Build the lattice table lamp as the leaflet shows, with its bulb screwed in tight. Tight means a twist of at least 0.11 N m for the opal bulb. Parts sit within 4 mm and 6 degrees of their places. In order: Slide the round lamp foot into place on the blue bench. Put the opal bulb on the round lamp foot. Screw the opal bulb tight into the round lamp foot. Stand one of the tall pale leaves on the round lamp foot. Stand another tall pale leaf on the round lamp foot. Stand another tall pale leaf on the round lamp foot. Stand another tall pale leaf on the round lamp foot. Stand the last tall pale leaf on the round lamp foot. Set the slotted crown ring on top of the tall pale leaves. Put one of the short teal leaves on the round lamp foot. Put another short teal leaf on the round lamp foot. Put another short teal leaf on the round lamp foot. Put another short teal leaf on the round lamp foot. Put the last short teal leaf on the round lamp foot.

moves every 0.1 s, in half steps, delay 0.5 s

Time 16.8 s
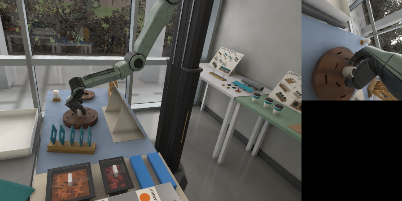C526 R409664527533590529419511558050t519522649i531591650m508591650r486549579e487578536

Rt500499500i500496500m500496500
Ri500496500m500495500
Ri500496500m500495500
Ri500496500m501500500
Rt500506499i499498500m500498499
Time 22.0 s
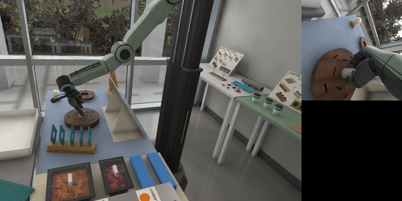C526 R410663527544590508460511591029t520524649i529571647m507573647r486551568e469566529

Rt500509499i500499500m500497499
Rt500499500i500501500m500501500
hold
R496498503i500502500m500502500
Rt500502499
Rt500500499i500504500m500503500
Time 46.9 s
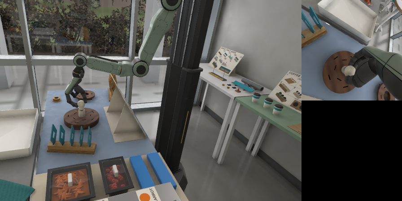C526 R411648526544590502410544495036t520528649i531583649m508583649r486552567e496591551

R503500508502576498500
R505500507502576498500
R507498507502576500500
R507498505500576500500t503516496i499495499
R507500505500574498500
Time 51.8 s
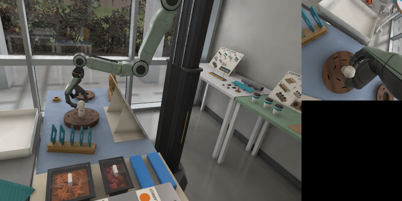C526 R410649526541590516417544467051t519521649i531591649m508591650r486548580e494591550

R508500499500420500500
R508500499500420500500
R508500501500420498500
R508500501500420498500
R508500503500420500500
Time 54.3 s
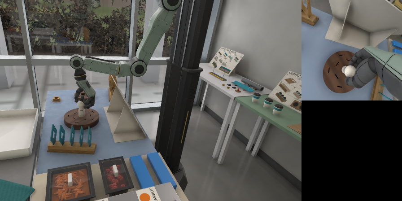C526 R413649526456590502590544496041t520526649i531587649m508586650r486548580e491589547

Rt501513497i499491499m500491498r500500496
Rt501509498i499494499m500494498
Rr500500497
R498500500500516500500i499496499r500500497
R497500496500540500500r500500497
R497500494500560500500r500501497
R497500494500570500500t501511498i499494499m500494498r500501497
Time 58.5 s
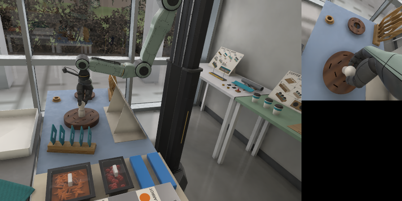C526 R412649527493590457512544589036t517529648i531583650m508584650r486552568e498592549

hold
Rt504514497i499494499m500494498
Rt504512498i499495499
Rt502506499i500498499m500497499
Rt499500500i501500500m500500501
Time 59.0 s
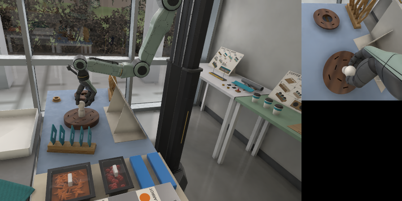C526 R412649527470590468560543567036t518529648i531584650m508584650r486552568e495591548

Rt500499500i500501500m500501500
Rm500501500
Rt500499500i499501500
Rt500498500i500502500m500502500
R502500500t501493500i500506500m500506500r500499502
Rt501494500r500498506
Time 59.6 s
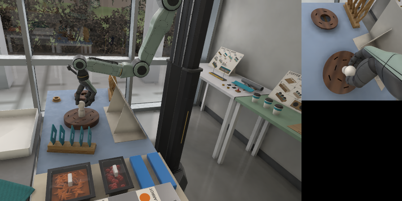C526 R412649527471590468561543566038t517528649i531585650m508586650r486552568e495591548

Rt502496500i500503500m500503500r500499506
Rr500499506
R498500502500482500500m500499500r500499506
R496500503500458500500r500498505
R494500503500440500500
R494500503500430500500r500499502
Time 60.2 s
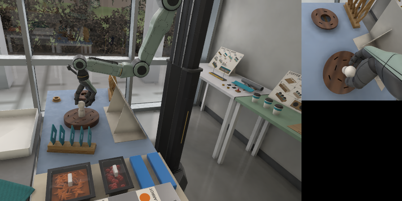C526 R412649527471590468561544567050t518522649i531591650m508592650r486551571e495591548

R494500503500428500500
R492500501500426500500
R492500499500426502500
R494500499500426502500
R494500499500426500500
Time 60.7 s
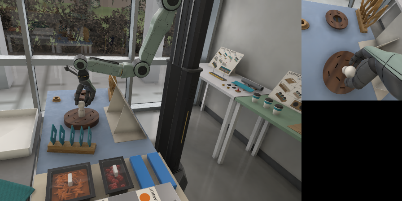C526 R412649528484590460534543583050t519521649i531590650m508591650r486549579e497591549

R494500497500426500500
R493500495500426500500
R495500495500424500500
R495498495498424500500
R497498492498424500500
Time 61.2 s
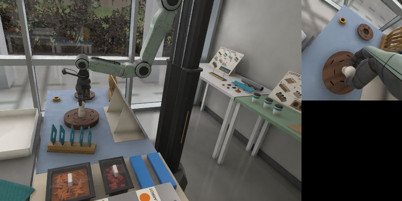C526 R411649528515590459470544585050t519521649i531590650m508591650r486548580e498592550

R499500492500422502500
R499500492500422502500
R499500492500424500500
R501500494500424500500
R501500494498424500500
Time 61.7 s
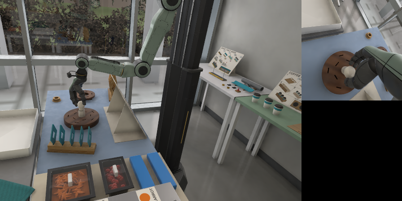C526 R410649527539590479421544543050t519521649i531590650m508591650r486548580e497592551

R503500494498424500500
R505500493500424500500
R505500493500422500500
R505498493500420498500
R505498495500420498500
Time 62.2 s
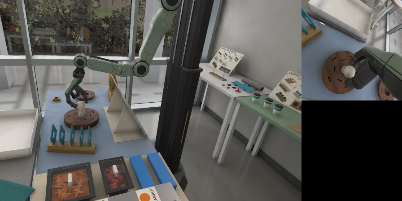C526 R410649526542590512413544477050t519521649i531590650m508591650r486548580e494591550

R508500497500420500500
R508500499500420500500
R508500499500424498500
R506500501500434498500
R506500501500450500500
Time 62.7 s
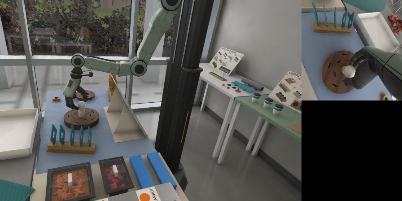C526 R411649526523590538453544423050t519521649i531590650m508591650r486548580e491589549

R502500500500476500500
R502500500500494498500
hold
hold
Rt500503500i500498500m500497500
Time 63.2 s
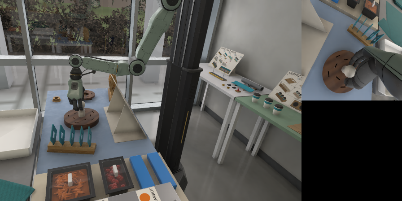C526 R411649526493590544514544411050t519521649i531590650m508591650r486548580e489589548

Rt500505500i500496500m500495500
Rm500495500
Rt500504500i500496500m500495500
Rt500504500i500496500m500495500
Ri500496500m500499499
Rt500504500i500501500
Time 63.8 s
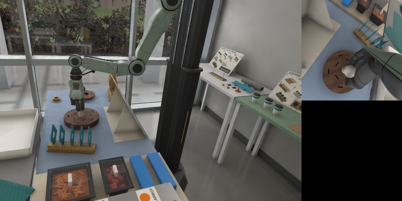C526 R412649526491590543520544412048t519522649i531589650m508590650r486548580e489589548

Rt500503499i500499500m500497499r500500499
Rt501509498i499496499m500493499r500500497
Rt501511497i499493498m500492498r500500496
Rt501511498i499493499
Rt501512498i499493499m500492498r500500497
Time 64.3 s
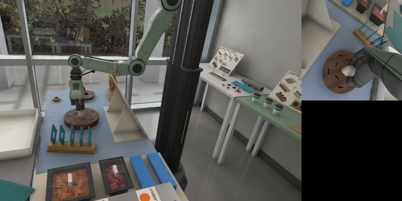C526 R412649525491590543520544412039t519528649i531586650m508585650r486548580e489589548

R498500500500510500500r500500497
R496500501500532500500r500500497
R494500501500554500500t501513497r500501497
R492500501500570502500r500501497
R492500503500578502500t501514497i499493499r500501497
R492500503500580500500r500501497
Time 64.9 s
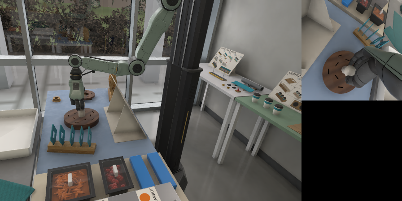C526 R412649525491590543520544412036t520529648i531585650m508584650r486548576e489589548

R493500505500580500500
R493500505502578502500
R493500507502578502500r500502498
R495500507500578500500
R495500507500578500500
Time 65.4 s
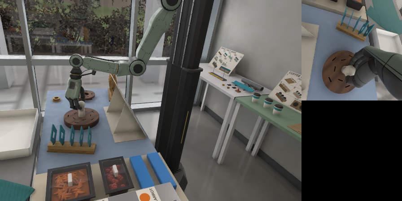C526 R411649526517590540465544417036t520529648i530585650m508584650r486550570e491589549

R497500506502576502500
R497500508502576502500
R499500508500578500500
R499500508500578500500
R501500508502576500500
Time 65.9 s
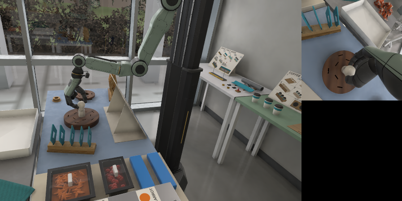C526 R411650526541590517418544464036t520529649i530584650m508583650r486552567e494591551

R501500506502576500500
R503500506500576500500
R503500506500576500500
R505500505500576498500
R505500503500576498500
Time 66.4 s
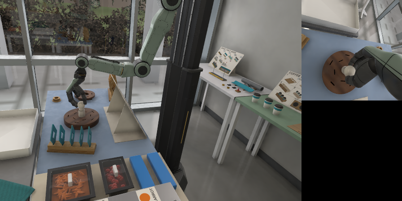C526 R411650527541590485415544530036t520528649i530584650m508583650r486552567e498592551

R505500503502574498500
R504500501502574498500
R504500501500574500500
R506500499500574500500
R506500499500574498500
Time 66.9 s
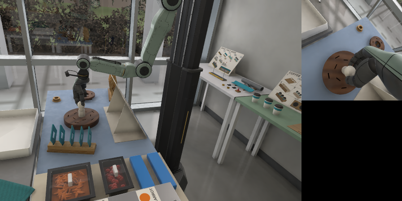C526 R411650527523590462452544576036t519528649i530583650m508583650r486552567e499592550

R504500497500574498500
R504500497500568498500
R504500497498558498500
R500500498498536500500
R498500500
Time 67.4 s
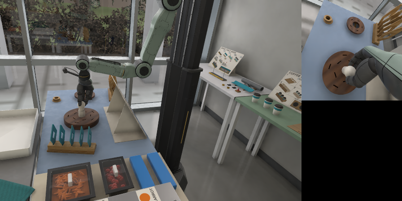C526 R412650527489590458521544588036t518528648i530583650m508583650r486552567e498592549

Rt505515497
hold
Rt504512498i500496499m500494499
Rt501505499i500498499m500498499
Rt499500500i500501500m500501500
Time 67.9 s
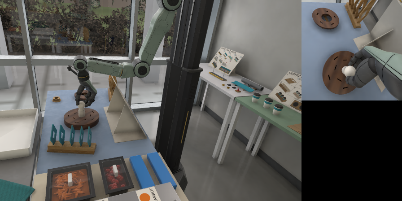C526 R412650527470590468560544567036t517528648i530583650m508583650r486552567e496591548

Rt500499500
Rt500499500i500501500m500501500
Rt501499500i500501500
Rt500497500i500503500m500502500
Rt501494500i500506500m500506500r500499503
Rt501495500m501507500r500498506
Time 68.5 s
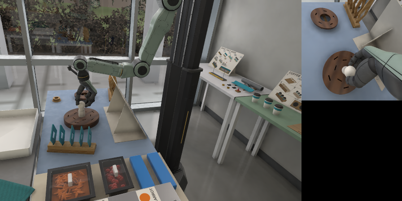C526 R412650527470590468561544566038t517527649i530584650m508585650r486552567e496591548

Rt502497500m501504500r500499507
Rr500499507
Rm500499500r500499506
R500500500500498500500r500498505
R498500500500478500500
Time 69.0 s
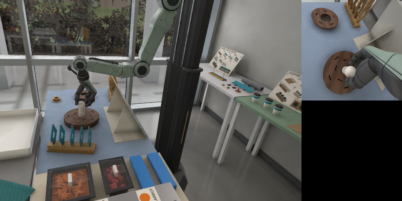C526 R412650527470590468560544566049t518522649i530590650m508591650r486551570e496591548

R496500503500454500500
R497500505500438500500
R494498503500430500500
R492498501500426500500
R492500501500426500500
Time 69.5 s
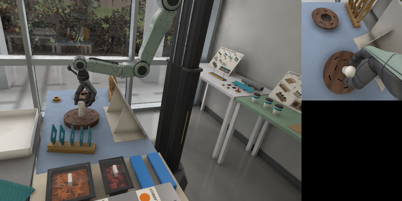C526 R412650527473590465555544571051t519521649i530591650m508591650r486548579e496591548

R492500501502426500500
R494500499500426502500
R494500497500426502500
R493500495500426500500
R493500495500424500500
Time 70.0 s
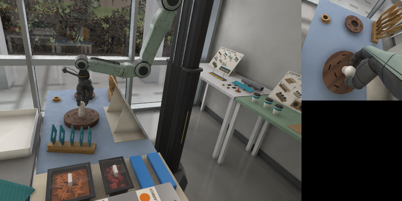C526 R411650528501590456500544590051t519521649i530591650m508591650r486548579e498592549

R495500495500424500500
R497500494500424500500
R497500492498424500500
R497500492498424502500
R499500492500424502500
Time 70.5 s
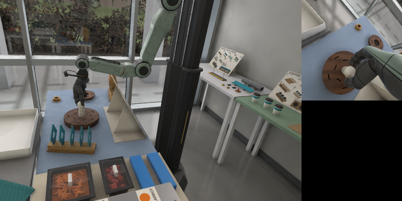C526 R411650527530590468440544567051t519521649i530591650m508591650r486548579e498592550

R501500494500424500500
R501500494500422500500
R501498494498422500500
R503498494498424500500
R505500493500424500500
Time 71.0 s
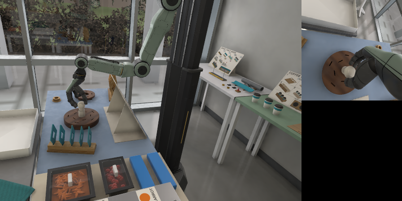C526 R410650526544590497410544508051t519521649i530591650m508591650r486548579e496591551

R505500493500422500500
R505500493500420498500
R507500495500420498500
R508500499500420500500
R508500499500420500500
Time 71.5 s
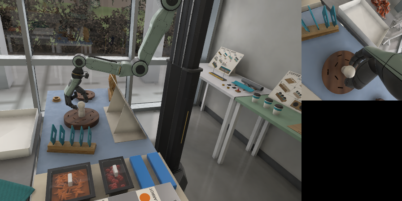C526 R411650526534590527429544445051t519521649i530591650m508591650r486548579e493590550

R508500499500426498500
R506500501500436498500
R504500501500456500500
R502500500500480500500
hold
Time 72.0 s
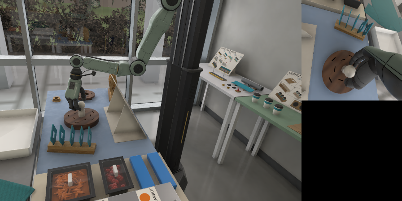C526 R411650525505590544489544411051t519521649i530591650m508591650r486548579e490589549

hold
Rt501502500i500499500m500498500
Rt501505500i500495500m500494500
hold
Rt500504500i500495500m500494500
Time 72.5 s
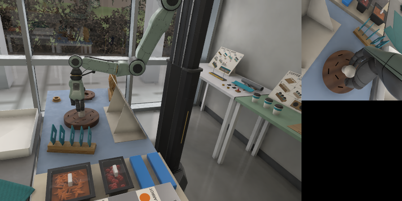C526 R412650526490590543520544412051t519521649i530591650m508591650r486548579e489589548

Rt500504500i500495500m500494500
Ri500501500m500499499
Rt500504500i500501500m500500499
Rt500502500i500498500m500496499
Rt500507498i500494499m500493498r500500498
Rt501512497i499491498m499489497r500500496
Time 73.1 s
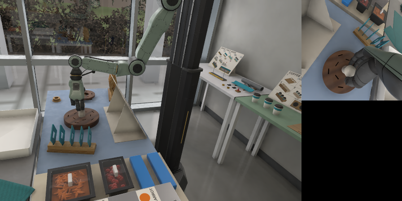C526 R412650525491590543520544412041t520526649i530586650m508586650r486548579e489589548

Rt501514497i499491498
Rr500500496
R500498502500504500500r500500497
R498498500500524500500r500500497
R494500501500548500500r500501497
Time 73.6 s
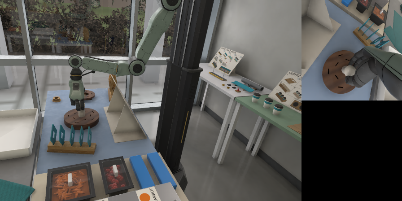C526 R412650525491590543520544412037t520529648i531585650m508584650r486548577e489589548

R492500501500566500500
R492500503500576500500r500501497
R492500503500580502500
R493500505500582502500r500501497
R493500505500580502500
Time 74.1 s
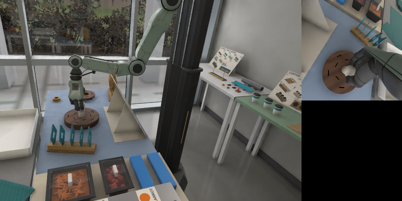C526 R411650525499590544503544410036t520529648i531584650m507583650r486549572e489589548

R493500507502580500500
R497500506502578500500t506514497m500494498r500502499
R499500504500578502500
R501500504500578500500t509514497m501496499
R503502504502578500500
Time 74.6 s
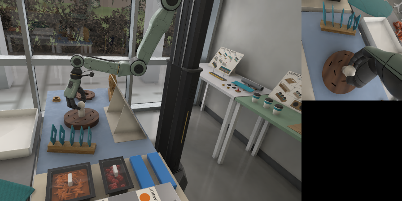C526 R411650526527590534445544429035t517529648i531584650m507583650r486550568e491590550

R502502502502578500500t512513498i498492499m500497500
R502502500502578500500
R502502500502578500500t514513498i498492498
R504502497500578500500
R504502497500578500500
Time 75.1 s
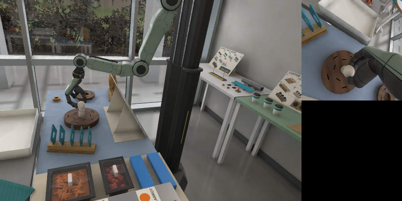C526 R410650528543590506411544486032t513530648i531584650m508579649r486552567e495591551

R502504498502578500500
R502504498502576498500
R502502500500576498500
R504502501500576498500t511516497i499494499
R506504501502576498500
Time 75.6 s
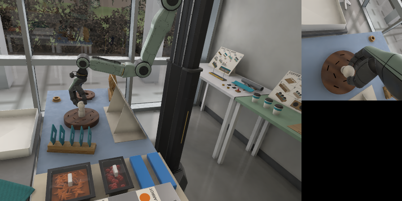C526 R411650528536590475425544550033t514529648i530583650m508580649r486552567e498592551

R508504499502576498500
R512502498500574498500t501516496i499496499m500493498
R514502498498574498500t498514496m500491497
R512502496500576498500t497513496
R511502494499570496500
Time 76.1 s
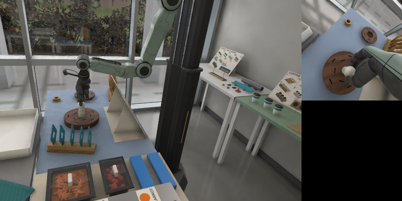C526 R411650528509590457478544587035t523528649i530581649m508583650r486552567e499592550

R509502493497562496500
R507502495498544498500i500497500
hold
R502500498
hold
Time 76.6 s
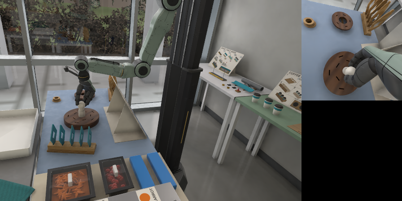C526 R412650528477590463546543577034t523528648i530581649m509584650r486552567e496591548

Rt502515497i499496499m499492498
Rt501507499i500498499m500496499
Rt500499500i500501500m501500500
Rm500501500
Rt500499500m500501500
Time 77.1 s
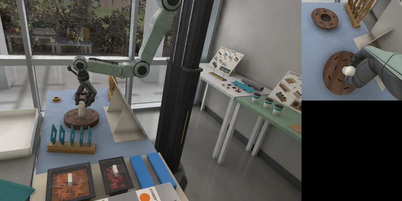C526 R412650528471590468560543567035t521528648i531582650m508584650r486552567e495591548

Ri500501500
Rt500499500i500502500m500502500
Rt500495500i500506500m500506500r500499501
Rt499494500i500508500m500506500r500498506
Rt499496500i500506500
Rt499499500i500502500m500501499r500499506
R498500500500486500500r500499506
R496500503500462500500r500499506
R495500505500442500500r500499505
R494500503500430500500t499500500
